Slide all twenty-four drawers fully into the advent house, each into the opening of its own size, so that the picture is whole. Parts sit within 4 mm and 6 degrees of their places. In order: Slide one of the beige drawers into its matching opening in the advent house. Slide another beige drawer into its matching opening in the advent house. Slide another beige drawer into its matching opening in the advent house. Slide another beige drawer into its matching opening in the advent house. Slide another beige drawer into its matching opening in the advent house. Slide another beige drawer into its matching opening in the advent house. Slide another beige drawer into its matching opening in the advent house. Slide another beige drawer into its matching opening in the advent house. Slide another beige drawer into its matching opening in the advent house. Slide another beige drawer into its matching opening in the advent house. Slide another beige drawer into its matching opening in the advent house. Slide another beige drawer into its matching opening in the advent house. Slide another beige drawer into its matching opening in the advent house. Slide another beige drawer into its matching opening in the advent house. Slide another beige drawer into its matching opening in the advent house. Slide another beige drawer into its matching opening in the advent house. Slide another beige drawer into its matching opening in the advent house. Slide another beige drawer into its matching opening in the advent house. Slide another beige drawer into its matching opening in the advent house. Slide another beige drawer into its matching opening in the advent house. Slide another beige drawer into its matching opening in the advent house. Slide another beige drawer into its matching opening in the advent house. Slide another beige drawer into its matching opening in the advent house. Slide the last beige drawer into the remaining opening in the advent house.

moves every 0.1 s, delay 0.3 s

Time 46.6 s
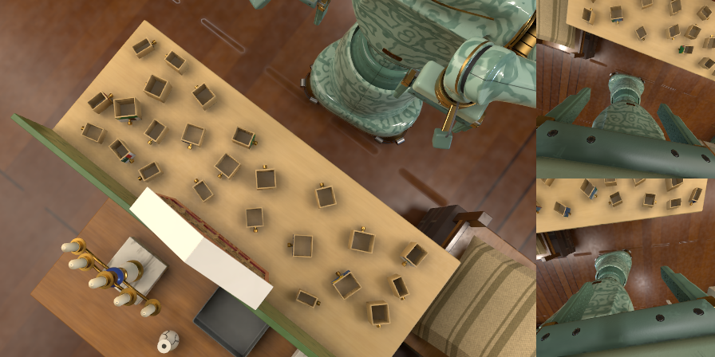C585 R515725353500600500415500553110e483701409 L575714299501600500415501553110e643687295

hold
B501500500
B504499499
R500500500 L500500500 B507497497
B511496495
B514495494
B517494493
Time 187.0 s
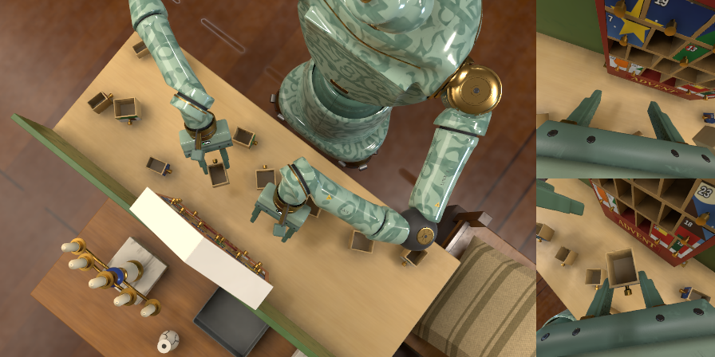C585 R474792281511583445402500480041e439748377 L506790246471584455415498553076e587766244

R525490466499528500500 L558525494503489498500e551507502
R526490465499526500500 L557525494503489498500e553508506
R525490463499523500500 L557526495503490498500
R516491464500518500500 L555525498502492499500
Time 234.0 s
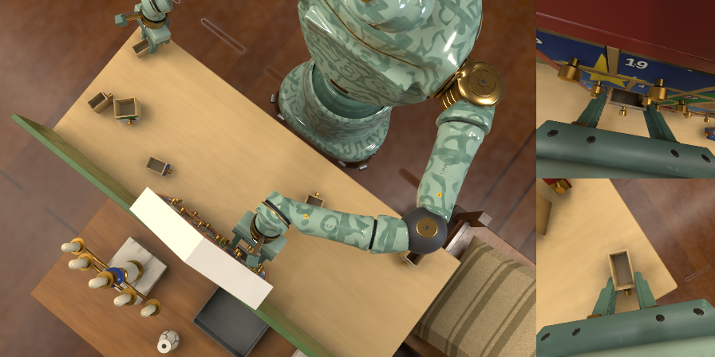C585 R420834377469593481447500585029e460749447 L488795231464583458422498562060e580740244

R501493500 L507499508
R500486501e506502506 L509499511
R500480501 L509500511
R501477500 L507500508
R501475500 L504499504500500500460
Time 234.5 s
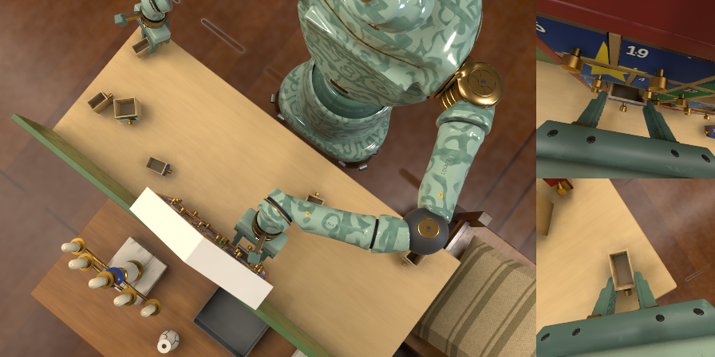C585 R420832377469593481447500585029e462750448 L490794234464583457422498562060e582739243

R500478500 L502500502500500500460
R500483500 L501500501500500500460
R500491500
R500497500 L500499500500500500463
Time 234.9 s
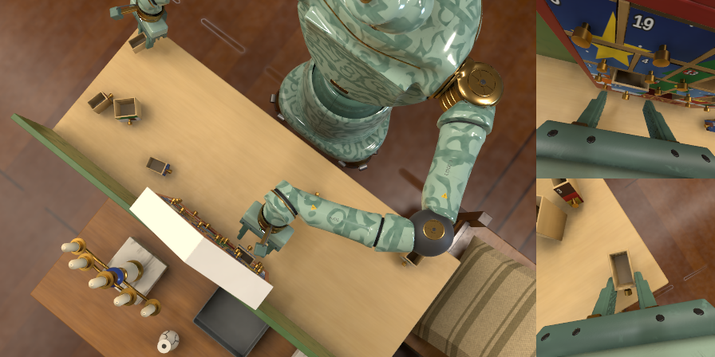C585 R421822377469593481447500585029e465749450 L493794237464583457422498562060e583739243

hold
hold
hold
hold
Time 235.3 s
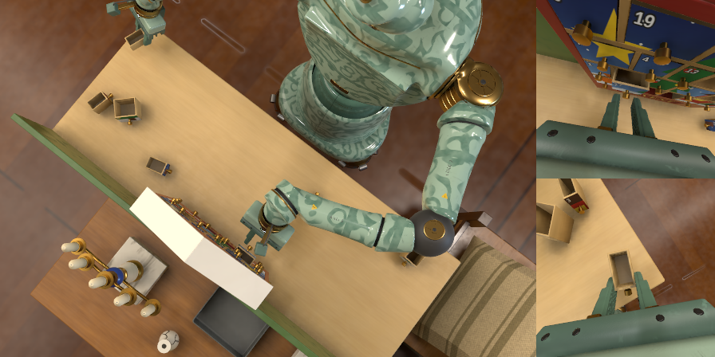C585 R420818377469593481447500585029e465749451 L493795237464583457422498562018e583739243

R501492500 L497500496e496497502
R502484497 L494500491
R508478483500499500500 L492499489
R515475466500498500500 L491499489
R519475456500497500500 L492500490
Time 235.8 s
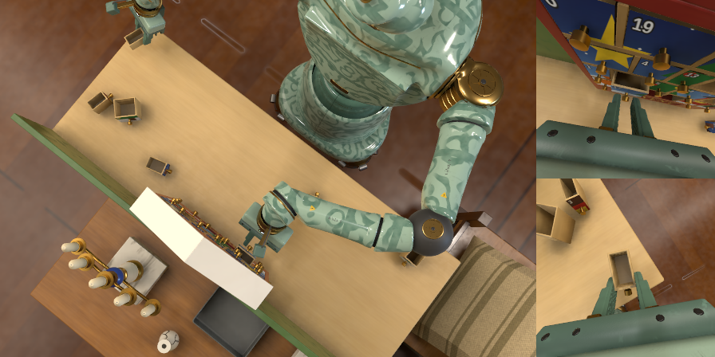C585 R421816377469593481447500585029e465749451 L491795236464583457422498562018e583738243

R521475451500496499500 L495500493
R522475450500494499500
R522476450500494500500
R522477450500494500500e473494453 L505500505
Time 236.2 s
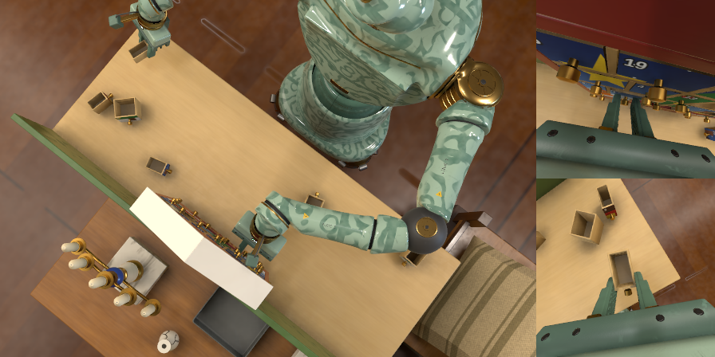C585 R428804359470593480444500583029e455747440 L488795231464583458422498562018e580740244

R522477450500493500500e477489450 L512499514500500500540
R522477450500493500500e481486448 L524497525500499500540
R522478450500494500500 L534495534500497500535
R521479449499494500500 L541493536500495500500
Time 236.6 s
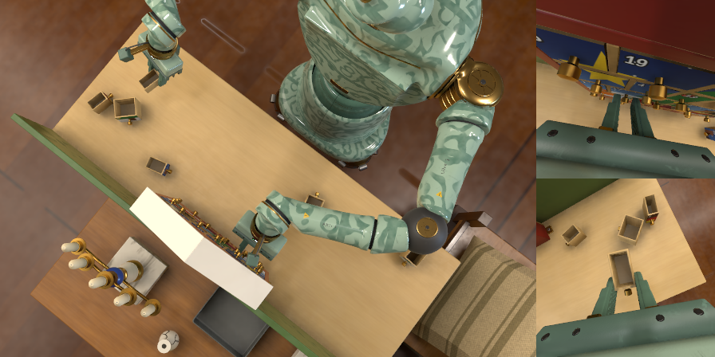C585 R436795339472594478437499577029e445746425 L489795233464583458422498562018e580739244

R521480449499493500500 L545494535500493500500
R521480449499493500500 L547503534500492499500
R520481449500494500500 L546516532500491499500
R520482449500495500500 L541528529500491499500
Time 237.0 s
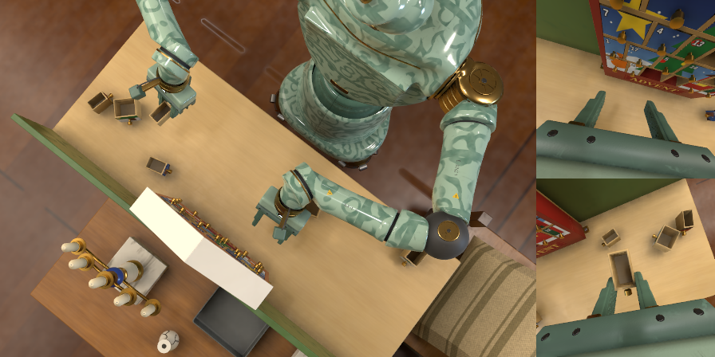C585 R445786316475594476430499571029e438740400 L505792246466583455419498558064e588734242

R518482448499495500500 L538536527500492499500
R511484450499496500500 L535539525500493499500
R503488455499497500500 L530537522500494500500
R496494468 L521530515
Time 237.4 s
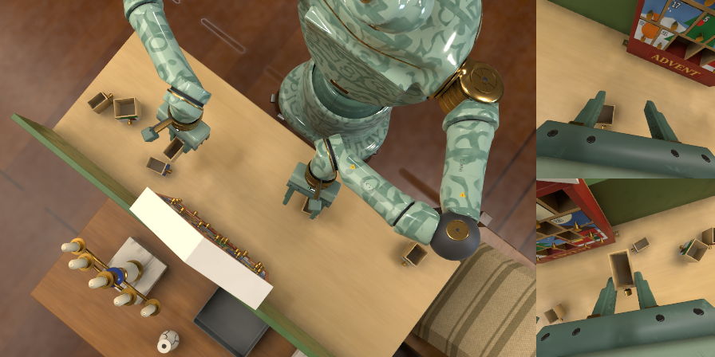C585 R454778293477594474424499565029e440733376 L524801260473583451412499547064e592731242

R491498482 L512520508
R492499493 L505509504500499499500
L501503502
hold
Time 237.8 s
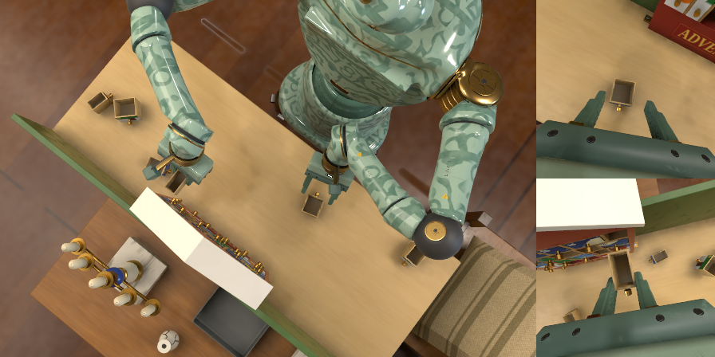C585 R454774275478594474421499562029e446731359 L535816267476583449409499541064e587738242

hold
R497500497 L500503499
R494500494 L500509499
R494500493499500500500 L500515498e505520497
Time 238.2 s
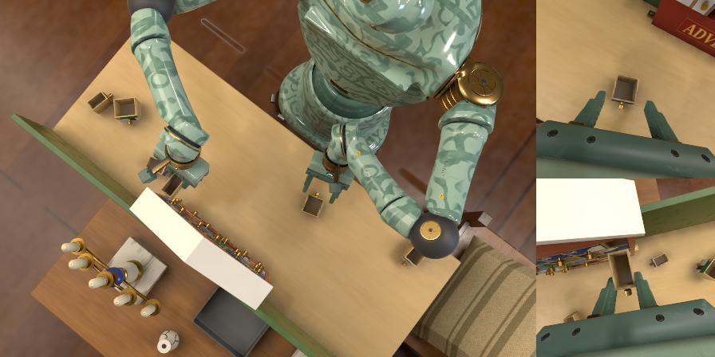C585 R453774274478594473421499562029e447732358 L536818268477583449408500540064e586740242

R494500493 L500518497e508528497
R494500492 L500519497e511531497
R493499491 L499519496e511529498
R494499491 L500515497e507520500
